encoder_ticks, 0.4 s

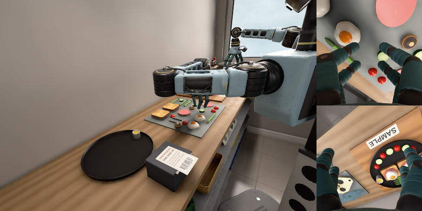R joints 117 31 -105 65 -69 99 123, 564 -216 219, 0 0 -100, 0 100 0, 112, tips 19 -66 131, 19 66 131, -19 66 131, -19 -66 131. L joints 91 63 -87 129 -87 93 57, 372 205 77, 0 1 -100, 99 -15 0, 32, tips 19 24 131, 19 -24 131, -19 -24 131, -19 24 131. Torso joints 651. Base. Camera -271 673 418, 87 -30 -39, -35 -93 -8
3377,2404,851,2792,1261,3172,3444,112,19,-66,131,19,66,131,-19,66,131,-19,-66,131,3081,2766,1059,3513,1053,3108,2695,32,19,24,131,19,-24,131,-19,-24,131,-19,24,131,651,0,0,2048

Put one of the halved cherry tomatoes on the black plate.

3376,2406,850,2796,1261,3170,3446,112,19,-66,131,19,66,131,-19,66,131,-19,-66,131,3076,2504,1048,3414,1039,3089,2707,32,19,25,131,19,-24,131,-19,-24,131,-19,25,131,652,0,0,2048
